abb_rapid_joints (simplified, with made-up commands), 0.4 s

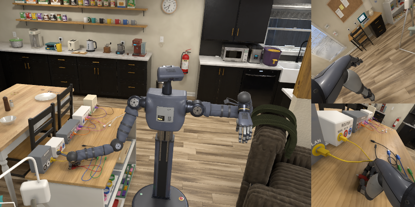R joints 31 15 61 62 -60 -96 124, 294 -665 -2, 0 -30 -95, -100 1 0, 2, tips 19 33 107, 19 57 109, 6 43 74, -10 40 66, -22 39 60. L joints 8 88 34 111 90 -95 20, 410 452 472, 0 0 -100, -100 0 0, 96, tips 15 12 123, 21 -106 124, 4 -106 125, -13 -107 122, -28 -104 102. Torso joints 802. Base. Camera 1641 80 1198, -90 -9 -42, -11 99 4
T_ROB_R: MoveAbsJ [31.0,15.0,61.3,62.1,-60.0,-95.5,123.9], v10, fine, tool0;
T_ROB_R: g_MoveTo 1.9;
T_ROB_R: Set_thumb [18.5,33.3,106.6];
T_ROB_R: Set_index [18.8,57.2,108.7];
T_ROB_R: Set_middle [6.3,43.1,73.7];
T_ROB_R: Set_ring [-9.5,40.1,66.1];
T_ROB_R: Set_little [-21.5,39.3,59.7];
T_ROB_L: MoveAbsJ [8.0,88.3,34.1,111.2,90.5,-95.3,20.3], v10, fine, tool0;
T_ROB_L: g_MoveTo 96.0;
T_ROB_L: Set_thumb [15.0,12.0,123.1];
T_ROB_L: Set_index [21.1,-105.7,124.2];
T_ROB_L: Set_middle [4.0,-106.2,125.3];
T_ROB_L: Set_ring [-12.6,-106.9,121.5];
T_ROB_L: Set_little [-28.2,-104.4,102.2];
Set_torso [802.0];
Set_base [0.0,0.0,0.0];

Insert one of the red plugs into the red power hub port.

T_ROB_R: MoveAbsJ [31.1,14.9,61.0,62.7,-60.3,-96.0,123.4], v10, fine, tool0;
T_ROB_R: g_MoveTo 0.1;
T_ROB_R: Set_thumb [17.6,37.3,104.6];
T_ROB_R: Set_index [18.7,52.4,105.6];
T_ROB_R: Set_middle [6.3,43.1,69.7];
T_ROB_R: Set_ring [-9.5,40.1,62.3];
T_ROB_R: Set_little [-20.3,39.3,56.4];
